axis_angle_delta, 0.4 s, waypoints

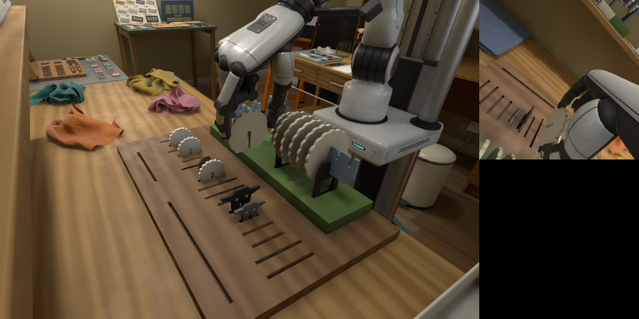R 641 179 184, 1 -10 -99, 100 1 1, 51, tips 21 17 177, 22 115 178, 9 62 91, -14 59 81, -31 59 73. Camera 912 583 405, -45 -72 -52, -86 52 3

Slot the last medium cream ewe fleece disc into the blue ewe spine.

position: -5.9 5.4 5.5; rotation: -0.15 0.98 0.10 0.5; gripper: 3.6; thumb: 0.1 2.1 -0.2; index: 0.2 -2.0 -0.2; middle: 0.0 0.2 -0.2; ring: -0.1 0.2 -0.2; little: 0.0 0.1 -0.1
